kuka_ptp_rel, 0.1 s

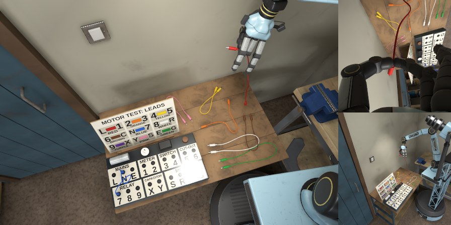R joints 33 24 51 102 -3 59 -153, 666 151 474, -1 29 -96, -98 19 7, 0, tips 0 -15 158, 30 95 176, 0 6 161, -30 94 176. Torso joints 522. Camera 108 483 1172, 42 0 -91, -14 -99 -6

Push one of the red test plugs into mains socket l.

PTP_REL {A1 0.42, A2 -0.73, A3 0.42, A4 -0.98, A5 0.53, A6 1.56, A7 -0.12}
GRIP(0.2)
SET_thumb({thumb_x 0.0, thumb_y -2.0, thumb_z 1.0})
SET_middle({middle_x 0.0, middle_y 3.0, middle_z 2.0})
